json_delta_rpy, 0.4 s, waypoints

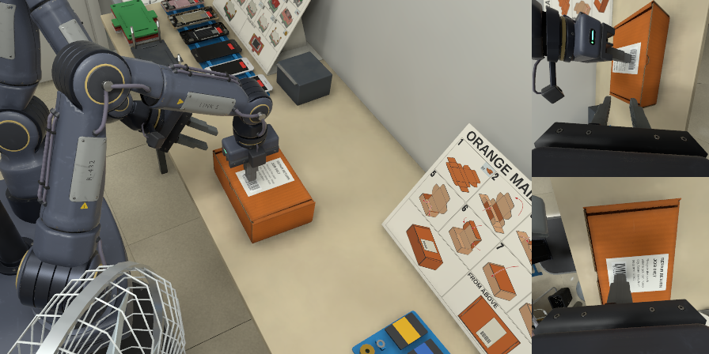R 483 -48 97, 4 3 -100, 100 -3 3, 0. L 419 45 153, 79 -19 -58, -58 2 -81, 34. Base. Camera 149 -735 977, 31 57 -76, 90 -44 3

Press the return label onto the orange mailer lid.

{"right": {"position": {"x": -5.2, "y": 0.9, "z": -16.7}, "rotation": {"roll": 0.0, "pitch": 0.1, "yaw": 0.0}}, "left": {"position": {"x": 0.5, "y": 0.1, "z": -0.3}}, "base": {"forward": 0.1, "left": 0.0, "turn_left": 0.0}}
